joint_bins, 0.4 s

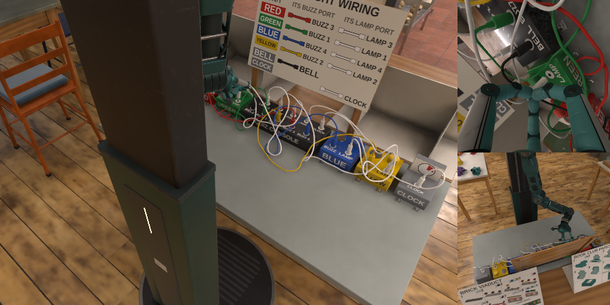R joints -59 5 66 -68 -98 -26, 413 169 95, 71 -12 -69, -19 92 -35, 0, tips 0 -10 137, 5 3 135, -9 5 138. Torso joints 808. Base. Camera -417 -411 781, 57 43 -70, 60 -80 1

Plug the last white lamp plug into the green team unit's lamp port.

127 131 116 130 130 137 4 128 128 128 128 128 128 128 128 128 128 128 128 128
